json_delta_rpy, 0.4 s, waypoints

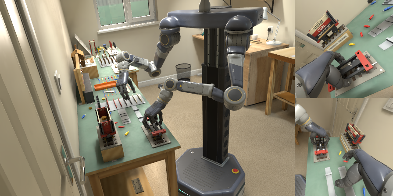R 397 -287 162, -11 29 -95, 94 34 0, 76, tips 15 1 125, 24 93 125, 6 92 125, -10 40 66, -22 39 60. L 460 -59 66, 0 1 -100, -87 49 0, 56, tips 15 -11 124, 24 -82 125, 6 -82 126, -10 -43 56, -22 -42 51. Base. Camera 1193 668 719, -63 -65 -43, -67 73 -11

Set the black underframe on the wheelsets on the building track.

{"right": {"position": {"x": -0.3, "y": -0.3, "z": 0.2}, "thumb": {"thumb_x": 0.1, "thumb_y": -0.3, "thumb_z": 0.0}, "index": {"index_x": 0.0, "index_y": 0.9, "index_z": 0.0}, "middle": {"middle_x": -0.1, "middle_y": 1.0, "middle_z": 0.0}, "ring": {"ring_x": 0.0, "ring_y": 0.1, "ring_z": 0.0}, "little": {"little_x": 0.2, "little_y": 0.0, "little_z": 0.1}}, "left": {"position": {"x": 0.7, "y": -0.2, "z": 0.7}, "rotation": {"roll": 0.0, "pitch": 0.0, "yaw": -0.2}, "grip": 0.77, "thumb": {"thumb_x": 0.0, "thumb_y": 8.9, "thumb_z": 0.0}, "index": {"index_x": 0.0, "index_y": -8.7, "index_z": 0.0}, "middle": {"middle_x": 0.0, "middle_y": -8.6, "middle_z": 0.0}, "ring": {"ring_x": 0.5, "ring_y": 2.6, "ring_z": 4.7}, "little": {"little_x": 1.0, "little_y": 2.6, "little_z": 4.1}}, "base": {"forward": -0.1, "left": 0.3, "turn_left": 0.0}}
